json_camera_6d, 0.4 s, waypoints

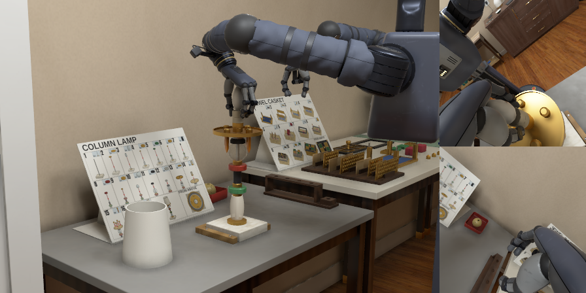R 251 -177 1866, 0 98 19, -77 -12 63, 44, tips 15 18 125, 24 77 126, 7 77 126, -10 40 66, -22 39 59. L 53 -97 1608, -1 98 18, -76 -13 64, 30, tips 15 -23 125, 24 -68 125, 6 -69 125, -10 -43 56, -22 -42 51. Base. Camera 560, 0 -98 -19
{"right": {"position": [0.251, -0.177, 1.866], "rotation": [-0.642, 0.142, -0.754, -0.767, -0.125, 0.630], "gripper": 0.044, "thumb": [0.015, 0.018, 0.125], "index": [0.024, 0.077, 0.126], "middle": [0.007, 0.077, 0.126], "ring": [-0.010, 0.040, 0.066], "little": [-0.022, 0.039, 0.059]}, "left": {"position": [0.053, -0.097, 1.608], "rotation": [-0.651, 0.135, -0.747, -0.759, -0.126, 0.639], "gripper": 0.030, "thumb": [0.015, -0.023, 0.125], "index": [0.024, -0.068, 0.125], "middle": [0.006, -0.069, 0.125], "ring": [-0.010, -0.043, 0.056], "little": [-0.022, -0.042, 0.051]}, "base": [0.000, 0.000, 0.000]}

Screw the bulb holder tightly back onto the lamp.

{"right": {"position": [0.251, -0.177, 1.866], "rotation": [-0.642, 0.142, -0.754, -0.767, -0.125, 0.630], "gripper": 0.044, "thumb": [0.015, 0.018, 0.125], "index": [0.024, 0.077, 0.126], "middle": [0.007, 0.077, 0.126], "ring": [-0.010, 0.040, 0.065], "little": [-0.021, 0.039, 0.059]}, "left": {"position": [0.053, -0.097, 1.607], "rotation": [0.049, 0.187, -0.981, -0.999, -0.001, -0.050], "gripper": 0.035, "thumb": [0.015, -0.022, 0.125], "index": [0.024, -0.072, 0.126], "middle": [0.006, -0.071, 0.125], "ring": [-0.010, -0.041, 0.063], "little": [-0.022, -0.040, 0.057]}, "base": [0.000, 0.000, 0.000]}
